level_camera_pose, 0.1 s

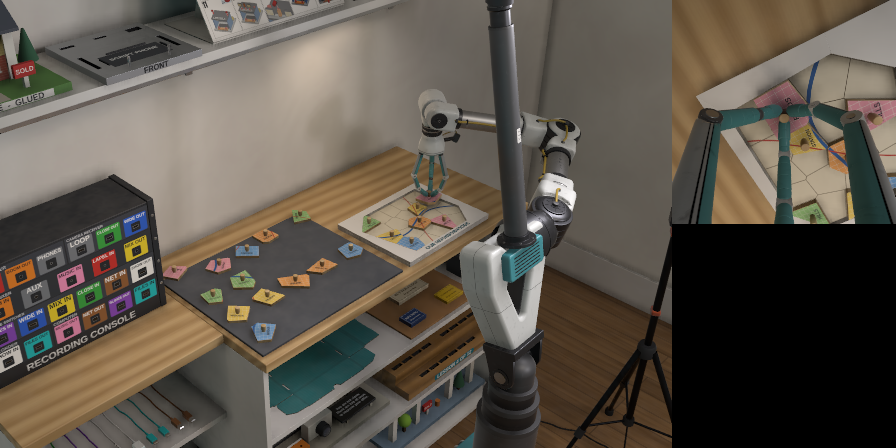R 287 1284 2241, 3 100 3, -16 3 -99, 8, tips 0 -10 199, 8 5 199, -10 6 199. Base. Camera 1332, 0 53 85, 100 0 0
R572821810503600503484503401008t500500500i500500500m500500500 B500500500

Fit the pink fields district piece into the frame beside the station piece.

R572823810503600503484503401000t500507498i489496496m510494496
